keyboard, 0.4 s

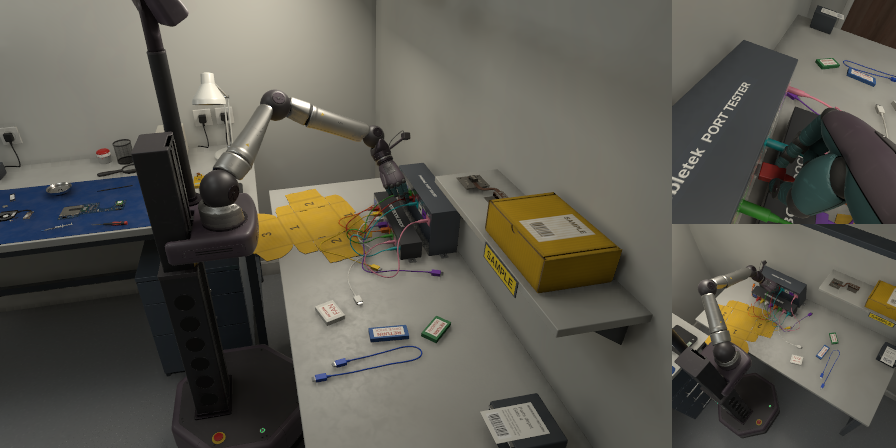R 212 836 1508, 37 93 3, 14 -2 -99, 3, tips 13 34 124, 16 58 126, 6 45 63, -11 43 56, -22 41 51. Base. Camera 1819, -2 53 85, 100 4 0

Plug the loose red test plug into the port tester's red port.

> a1 f6 i3 l13 x3 thumb 2 0 0 index 1 1 0
